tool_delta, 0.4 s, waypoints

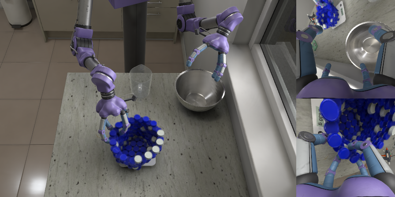R -96 1153 714, 19 89 -41, -53 -26 -81, 118, tips 0 -67 178, 21 -1 176, -1 70 178, -19 -1 176. L 299 1011 981, -43 72 -55, -52 30 80, 180, tips 0 100 179, 100 0 179, 0 -100 179, -99 0 179. Camera 2071, 3 79 62, 100 -4 0

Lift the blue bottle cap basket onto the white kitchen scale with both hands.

R500499501501500500485t501505500i480504488m502476496r511505494 L500500500500500500501t500499500i500500500m500500500r499500500
